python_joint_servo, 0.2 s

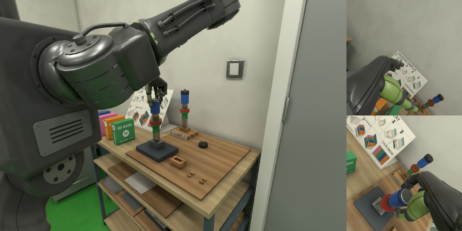R joints 124 30 -118 120 -109 66 -86, 462 -78 1057, 0 0 -100, 100 1 0, 52, tips 15 13 124, 23 81 125, 6 81 125, -10 40 66, -22 39 59. L joints 10 47 34 135 69 -70 85, 429 299 1220, 53 -81 -25, -84 -54 -3, 96, tips 15 12 123, 21 -106 124, 4 -106 125, -13 -107 122, -28 -104 102. Torso joints 445. Base. Camera -175 -440 1213, 88 38 -29, 39 -92 -1
right.servo_j([2.156, 0.519, -2.060, 2.086, -1.899, 1.147, -1.498])
right.gripper.move(0.052)
right.move_thumb(0.015, 0.013, 0.124)
right.move_index(0.023, 0.081, 0.125)
right.move_middle(0.006, 0.081, 0.125)
right.move_ring(-0.010, 0.040, 0.066)
right.move_little(-0.022, 0.039, 0.059)
left.servo_j([0.176, 0.822, 0.592, 2.356, 1.209, -1.230, 1.491])
left.gripper.move(0.096)
left.move_thumb(0.015, 0.012, 0.123)
left.move_index(0.021, -0.106, 0.124)
left.move_middle(0.004, -0.106, 0.125)
left.move_ring(-0.013, -0.107, 0.122)
left.move_little(-0.028, -0.104, 0.102)
torso.move(0.445)
base.move(0.000, 0.000, 0.000)

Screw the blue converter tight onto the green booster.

right.servo_j([2.159, 0.640, -2.095, 2.077, -1.849, 0.868, -1.978])
right.gripper.move(0.042)
right.move_thumb(0.015, 0.018, 0.124)
right.move_index(0.023, 0.076, 0.125)
right.move_middle(0.006, 0.076, 0.125)
right.move_little(-0.022, 0.040, 0.059)
left.servo_j([0.179, 0.825, 0.592, 2.354, 1.212, -1.231, 1.492])
torso.move(0.444)
